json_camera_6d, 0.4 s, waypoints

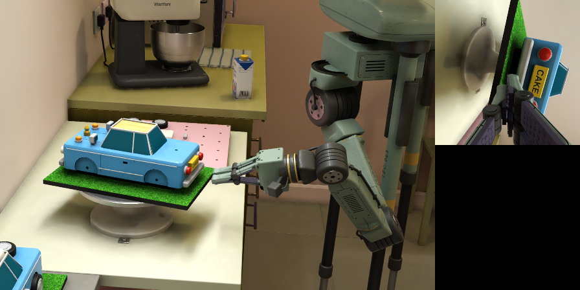R 6 72 1599, -97 13 20, -22 -83 -51, 0. Base. Camera 1662, 5 -92 -38
{"arm": {"position": [0.006, 0.072, 1.599], "rotation": [-0.102, 0.536, -0.838, -0.218, -0.834, -0.507], "gripper": 0.000}, "base": [0.000, 0.000, 0.000]}

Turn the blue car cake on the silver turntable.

{"arm": {"position": [0.023, 0.069, 1.620], "rotation": [0.086, 0.625, -0.776, -0.411, -0.687, -0.599], "gripper": 0.000}, "base": [0.000, 0.000, 0.000]}
